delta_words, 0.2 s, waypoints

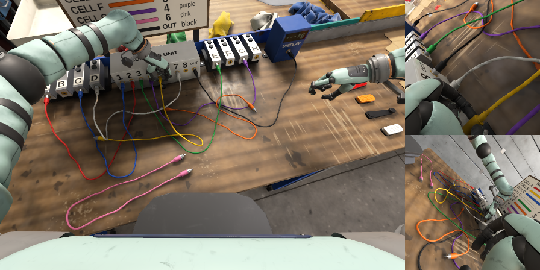R 320 384 318, -29 96 4, -94 -30 14, 14, tips 14 21 91, 14 58 92, 5 36 62. L -159 484 473, -18 98 -10, -95 -20 -23, 3, tips 15 -27 90, 16 -48 92, 6 -37 53. Base. Head 0 57. Camera 527, 0 89 45, 100 0 0

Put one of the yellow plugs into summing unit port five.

R right 0 close 1t500500500i500500500m500500499 L right 0 tipaway 0 open 2t501502500i500498500m500500500 B500500500 E501499
